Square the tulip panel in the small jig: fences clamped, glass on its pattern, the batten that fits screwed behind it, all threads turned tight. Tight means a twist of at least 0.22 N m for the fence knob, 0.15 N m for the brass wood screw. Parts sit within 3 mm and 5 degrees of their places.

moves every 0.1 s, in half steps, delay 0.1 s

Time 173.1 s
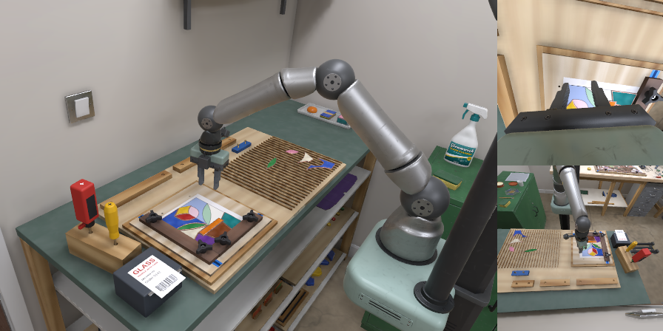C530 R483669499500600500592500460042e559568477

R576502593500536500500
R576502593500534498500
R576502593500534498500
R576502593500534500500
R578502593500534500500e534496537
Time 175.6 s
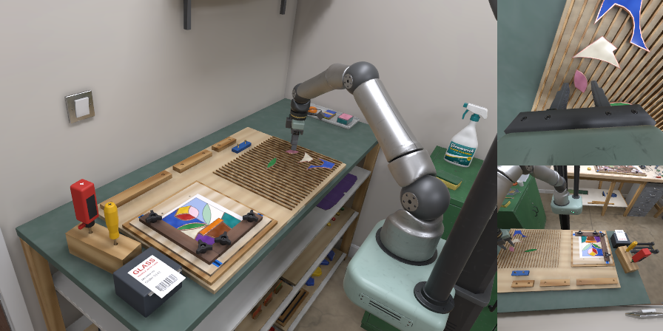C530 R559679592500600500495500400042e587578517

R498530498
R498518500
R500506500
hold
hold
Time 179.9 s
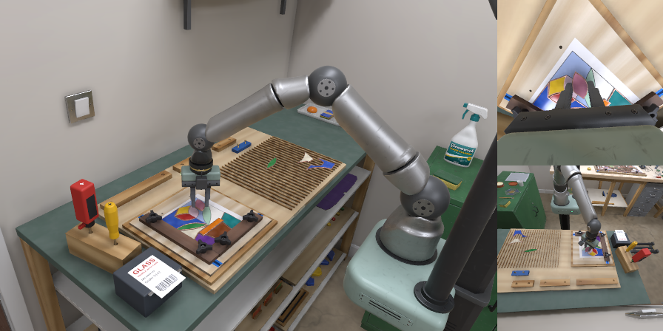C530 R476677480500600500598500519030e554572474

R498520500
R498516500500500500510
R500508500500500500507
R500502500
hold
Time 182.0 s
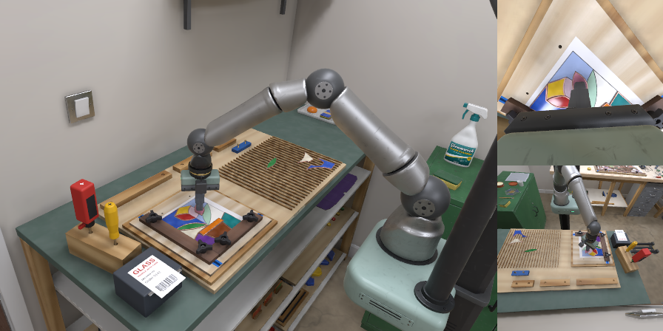C530 R475680480500600500598500520000e552574474

R484508483
R485508489
R487508493
R489508495
R491508495
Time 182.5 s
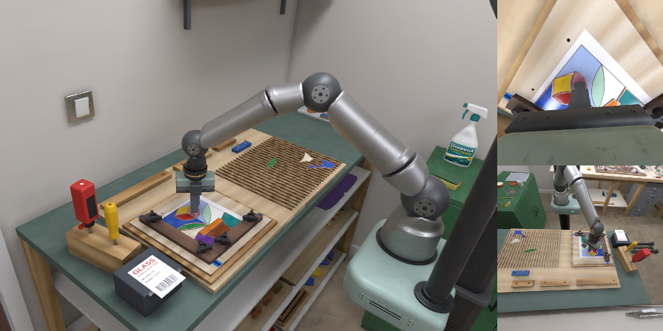C530 R472680477500600500598500520000e550576472

hold
hold
hold
R502506498
R504506496
hold
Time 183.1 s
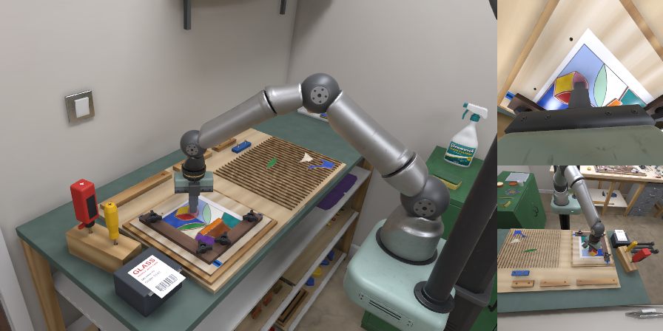C530 R471680477500600500598500520000e549577472

R504508498
hold
hold
R504476500e511490505
R513446505500500498540e522472504
R539440528500506500540e541452510
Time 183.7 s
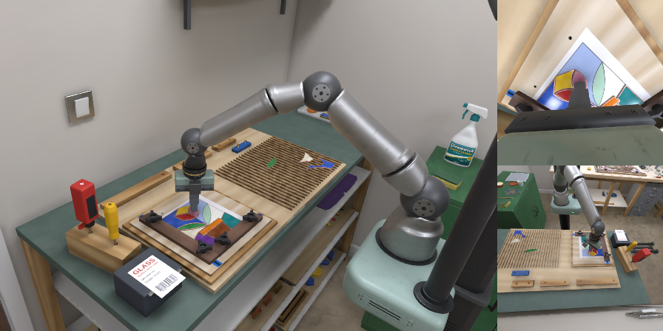C530 R472677476500600500598500520000e551576473

R567458552500512500540e556444519
R587480568500516500515e563448524
R596496573500516500500
R598502575500516498500
R596502575500516498500
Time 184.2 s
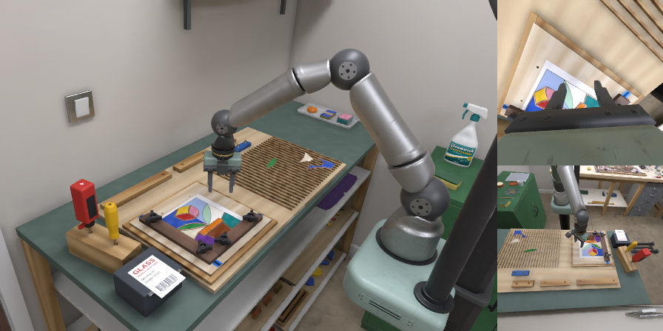C530 R493669492500600500600500507054e566562477

R596502575500516500500
R596502573500516500500
R596502575500516498500
R596502575500516498500
R598502573500516500500e553484523
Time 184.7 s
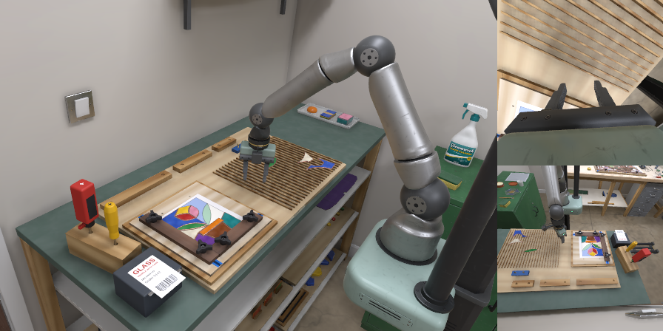C530 R520670513500600500600500492054e581554482

R596502573500516500500
R596502575500516500500
R596502575500516500500
R598502573500518498500
R596502575502518498500
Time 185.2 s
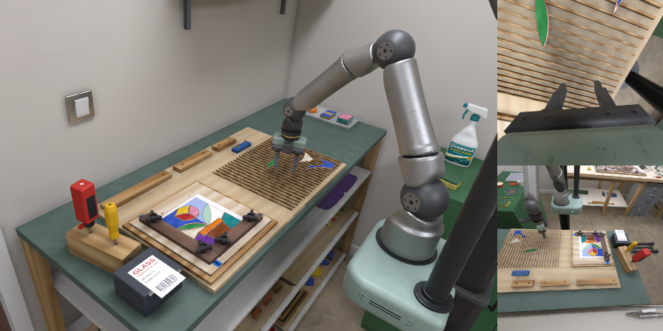C530 R550671536500600500597500474054e596550489

R594502573502516500500
R596502575500516500500
R598502575500516500500e541508532
R596502573500516500500e542510534
R596502573500516500500e537514532
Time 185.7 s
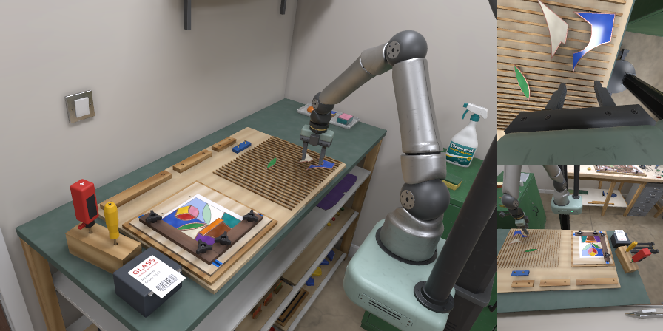C530 R574671555500600500592500461054e605551495

R589506569500516500500e533518533
R565522552500512500500
R541534530502506498500
R518526514502502498500
hold
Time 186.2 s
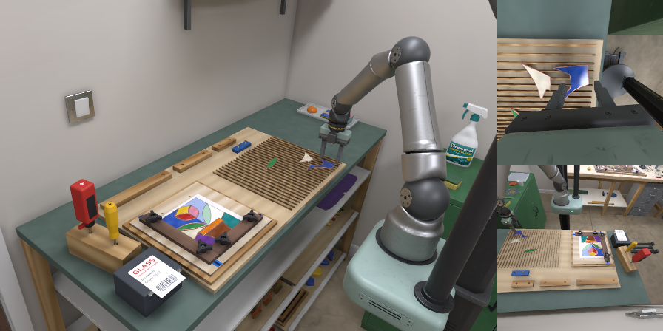C530 R593677569500600500587500451054e612557505

hold
hold
hold
R498514498
R496528498
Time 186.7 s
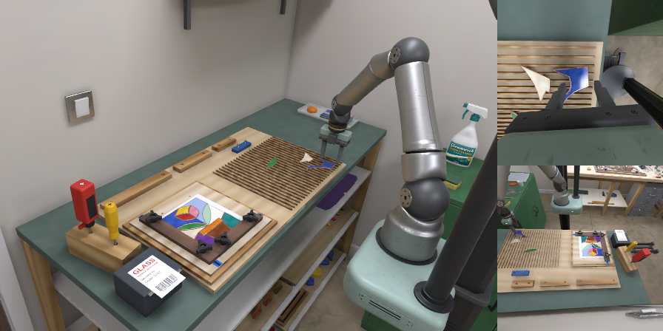C530 R593677569500600501587500451054e612557505

R496532500
R498528500
R500518498
R498506500
hold
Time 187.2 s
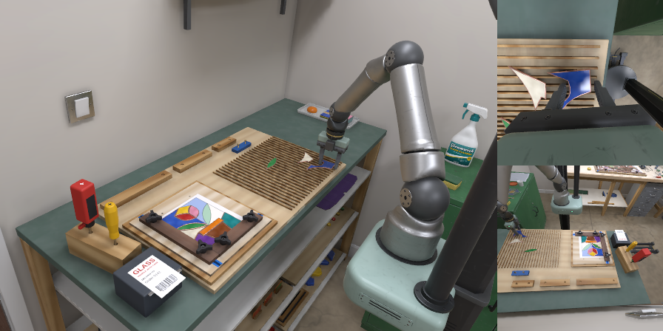C530 R592684569500600500587500451054e611560508

R500500500
R500500500500500500460
R500500500500500500460
R500500500500500500460
R500500500500500500490
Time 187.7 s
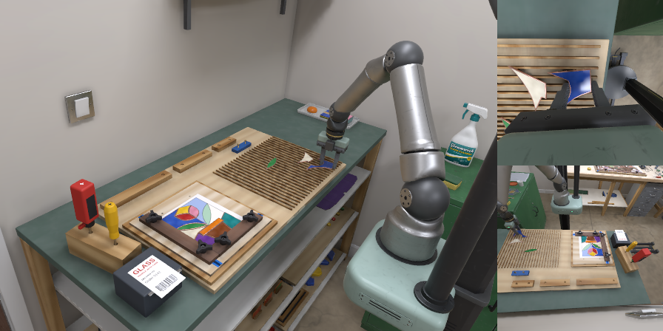C530 R592684569500600500587500451042e611560508

R500500500500500500490
R500500500500500500490
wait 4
R498468498
R491438493500496500500
R459438472500484500500
R425458449498472500500
R405478435498466500500
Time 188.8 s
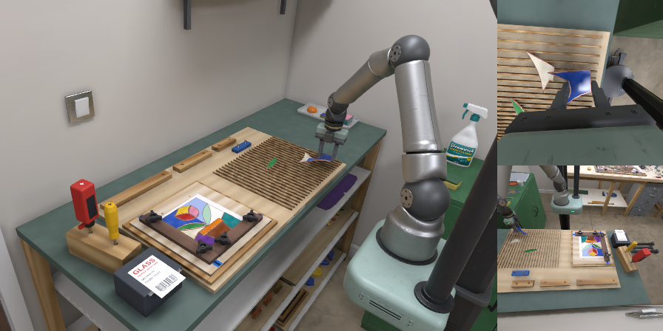C530 R583672563500600500592500462042e609553500

R401492430500464500500e473488473
R397498430500462500500
R397498430500462500500
R396498428500462500500
R397498430500462500500
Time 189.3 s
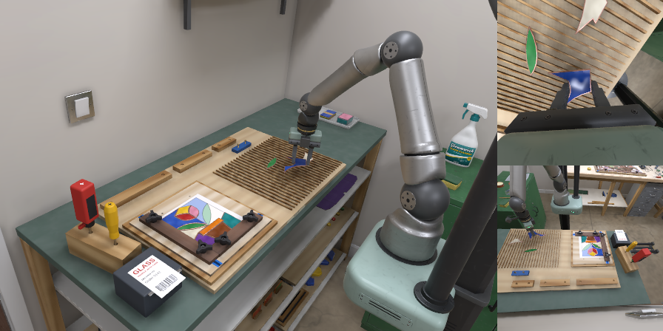C530 R557671545501600500600499493042e602551494

R397498430498462500500
R399498430498464502500
R399498430500462502500
R397498430500462500500e455516496
R397498430500464500500
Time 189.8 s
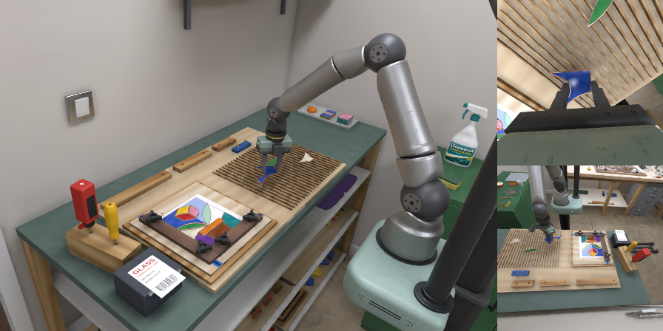C530 R529670525500600500595500530042e590553490

R399498430500464500500
R399498430500462500500
R397498430500462500500
R399498430500462502500
R399498430500462502500
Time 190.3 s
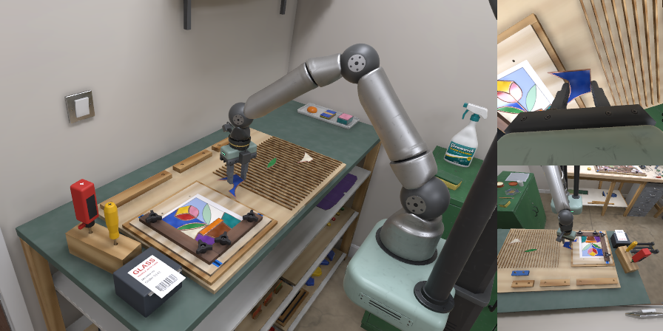C530 R500669505501600500578499562042e575560488

R399502432498464500500e439548492
R407508437500466500500e439554492
R440530458500478500500e453546493
R474548480500490502500
R492536497
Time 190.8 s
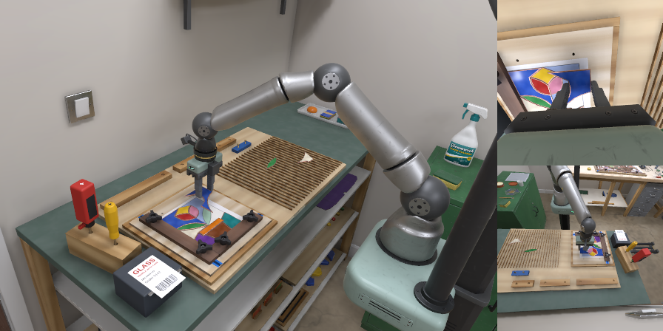C530 R477674490501600500558499582042e558573485

hold
hold
hold
R500510502
R500518502
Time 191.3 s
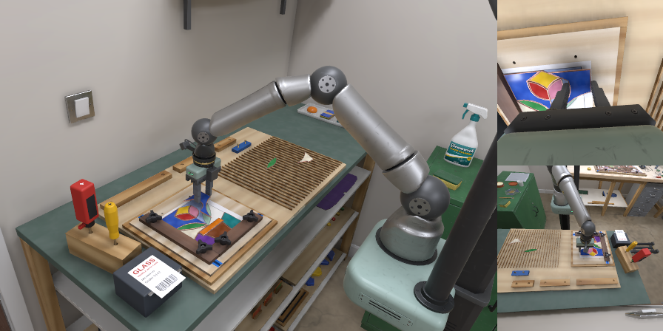C530 R477677490500600500557500582042e557575485

R500520502
R500514500500498500510
R500508500500498500507
R498502500
R500492500
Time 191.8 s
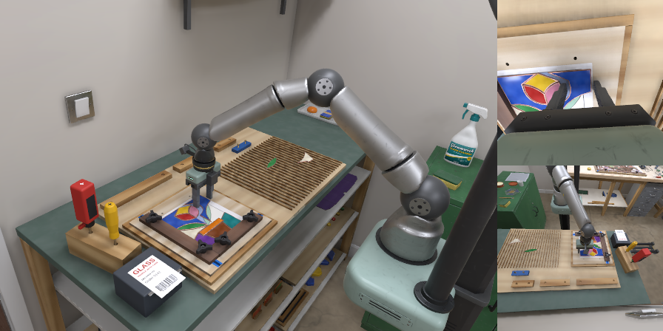C530 R477681490500600500557500582049e555577485

R500484500
hold
R500500500
R500504500500500500460
R500500500500500500460
